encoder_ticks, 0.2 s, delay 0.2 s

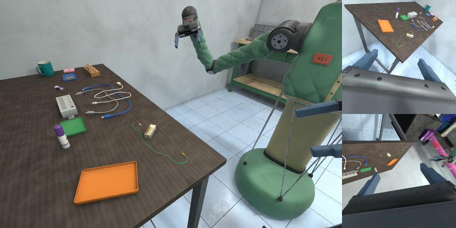R joints -17 54 59 128 -75 89 -3, 474 -572 292, 61 54 -57, -49 83 26, 110. L joints 55 41 -43 118 -103 59 4, 759 51 240, 38 -78 -49, -87 -49 10, 110. Torso joints 579. Camera 1161 53 454, -57 -61 -55, -74 67 1
1860,2663,2719,3505,1197,3057,2019,110,2669,2519,1560,3386,881,2724,2089,110,579

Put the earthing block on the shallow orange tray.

1862,2680,2688,3494,1190,3053,1987,70,2689,2398,1477,3389,569,2811,2393,85,579
